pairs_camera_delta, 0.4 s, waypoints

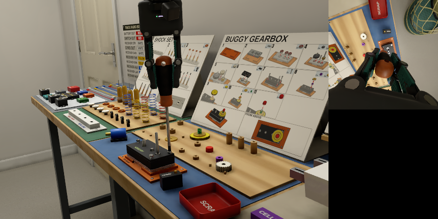R 1 -64 664, 6 97 24, -100 5 6, 30. Camera 291, -6 -97 -24

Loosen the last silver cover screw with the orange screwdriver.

position x=+2 y=+2 z=+0 rotation rx=-3.2 ry=-47.2 rz=-11.9 grip=-9
